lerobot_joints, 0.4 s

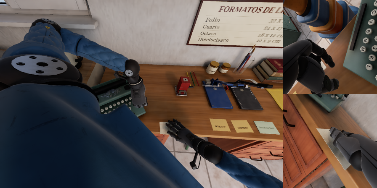R joints 61 12 -119 77 -148 5 -148, 366 68 782, 4 19 -98, 18 97 19, 27, tips 58 103 74, 33 143 96, 6 151 104, -22 144 97. L joints 63 81 -94 130 74 -53 -91, 313 323 949, 51 12 -85, 59 67 45, 15, tips 17 -25 123, 25 -68 125, 6 -44 75, -13 -40 67. Torso joints 479. Camera 78 57 1475, 40 45 -80, 75 -66 0
{"right_j1.pos": 60.9, "right_j2.pos": 12.4, "right_j3.pos": -119.0, "right_j4.pos": 76.9, "right_j5.pos": -148.3, "right_j6.pos": 4.8, "right_j7.pos": -148.1, "right_grip.pos": 29, "right_thumb_x.pos": 57.5, "right_thumb_y.pos": 103.1, "right_thumb_z.pos": 73.7, "right_index_x.pos": 33.4, "right_index_y.pos": 143.1, "right_index_z.pos": 96.4, "right_middle_x.pos": 5.6, "right_middle_y.pos": 150.9, "right_middle_z.pos": 103.7, "right_ring_x.pos": -21.9, "right_ring_y.pos": 144.0, "right_ring_z.pos": 96.9, "left_j1.pos": 63.2, "left_j2.pos": 80.7, "left_j3.pos": -93.7, "left_j4.pos": 130.3, "left_j5.pos": 74.2, "left_j6.pos": -53.1, "left_j7.pos": -91.2, "left_grip.pos": 15, "left_thumb_x.pos": 16.8, "left_thumb_y.pos": -24.9, "left_thumb_z.pos": 123.2, "left_index_x.pos": 25.5, "left_index_y.pos": -68.3, "left_index_z.pos": 124.6, "left_middle_x.pos": 5.6, "left_middle_y.pos": -43.7, "left_middle_z.pos": 74.9, "left_ring_x.pos": -13.1, "left_ring_y.pos": -40.2, "left_ring_z.pos": 66.7, "t1.pos": 479.2}

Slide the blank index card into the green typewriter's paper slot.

{"right_j1.pos": 59.2, "right_j2.pos": 10.3, "right_j3.pos": -119.8, "right_j4.pos": 72.2, "right_j5.pos": -148.2, "right_j6.pos": 2.4, "right_j7.pos": -148.1, "right_grip.pos": 29, "right_thumb_x.pos": 57.4, "right_thumb_y.pos": 103.2, "right_thumb_z.pos": 73.8, "right_index_x.pos": 33.3, "right_index_y.pos": 143.5, "right_index_z.pos": 96.7, "right_middle_x.pos": 5.6, "right_middle_y.pos": 152.5, "right_middle_z.pos": 102.1, "right_ring_x.pos": -21.9, "right_ring_y.pos": 143.9, "right_ring_z.pos": 97.1, "left_j1.pos": 63.2, "left_j2.pos": 80.7, "left_j3.pos": -93.7, "left_j4.pos": 130.3, "left_j5.pos": 74.2, "left_j6.pos": -53.1, "left_j7.pos": -91.2, "left_grip.pos": 16, "left_thumb_x.pos": 16.6, "left_thumb_y.pos": -24.6, "left_thumb_z.pos": 123.2, "left_index_x.pos": 24.9, "left_index_y.pos": -68.4, "left_index_z.pos": 124.6, "left_middle_x.pos": 5.6, "left_middle_y.pos": -43.0, "left_middle_z.pos": 74.8, "left_ring_x.pos": -13.1, "left_ring_y.pos": -40.2, "left_ring_z.pos": 66.8, "t1.pos": 479.2}
